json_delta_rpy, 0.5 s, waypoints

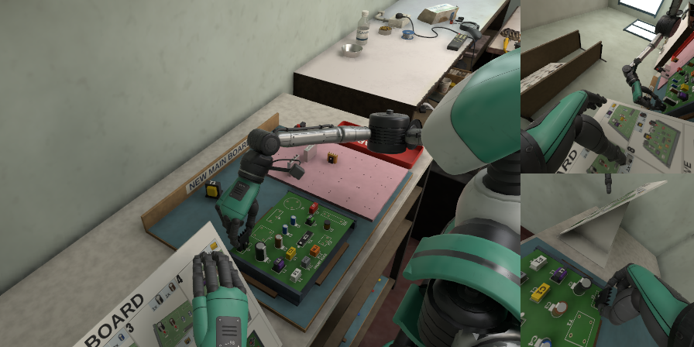R 525 143 77, -3 4 -100, 1 100 4, 15, tips 14 27 124, 16 69 125, 6 45 63, -10 43 56, -22 42 51. L 395 362 220, 74 -33 -59, -27 65 -71, 96, tips 15 12 123, 21 -106 124, 4 -106 125, -13 -107 122, -28 -104 102. Base. Camera 106 604 765, 48 -61 -63, -80 -60 -3

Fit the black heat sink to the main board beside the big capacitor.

{"right": {"position": {"x": -0.1, "y": 0.1, "z": -11.6}, "rotation": {"roll": -0.3, "pitch": 0.3, "yaw": 0.0}, "grip": 0.01, "thumb": {"thumb_x": 5.9, "thumb_y": 38.4, "thumb_z": -16.9}, "index": {"index_x": 5.6, "index_y": -38.0, "index_z": -18.0}, "middle": {"middle_x": 0.0, "middle_y": -0.5, "middle_z": 0.3}, "ring": {"ring_x": -0.3, "ring_y": -0.6, "ring_z": 0.1}, "little": {"little_x": 0.6, "little_y": -0.4, "little_z": 0.0}}, "left": {"position": {"x": 0.9, "y": 0.3, "z": -0.6}, "rotation": {"roll": 0.0, "pitch": 0.1, "yaw": 0.0}}, "base": {"forward": -0.1, "left": 0.0, "turn_left": 0.0}}
